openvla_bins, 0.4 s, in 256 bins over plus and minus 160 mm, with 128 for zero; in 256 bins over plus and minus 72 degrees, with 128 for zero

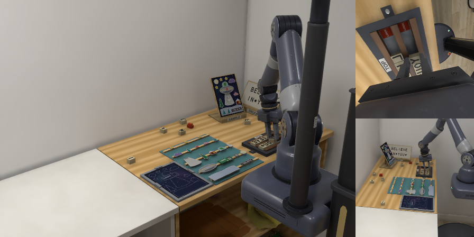R 412 79 1836, 15 96 23, 61 9 -79, 28. Base. Camera 844, -1 -92 -39

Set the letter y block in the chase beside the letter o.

130 132 128 139 124 136 48 128 128 128
